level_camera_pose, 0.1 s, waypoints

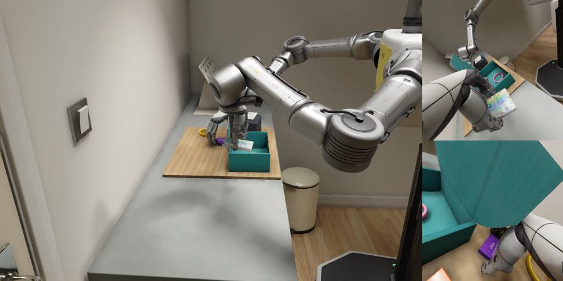R 34 567 1395, 4 99 -16, -90 -3 -43, 73, tips 11 7 134, 24 96 136, 7 96 136, -11 96 131. L 71 413 1001, -2 100 2, -26 1 -97, 51, tips 13 -14 134, 25 -81 135, 7 -82 135, -11 -82 132. Base. Camera 1449, -1 38 93, 100 3 0
R509642599504599484410497457073t500500500i500500500m500500500r500500500 L518603500498600502474501403051t500500500i500500500m500500500r500500500 B500500500

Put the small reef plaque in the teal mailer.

R508642599504599485409497458073i500501500r500499500 L530606518500600503473502404037t501484498i499507499m500505499r500502499 B500501500
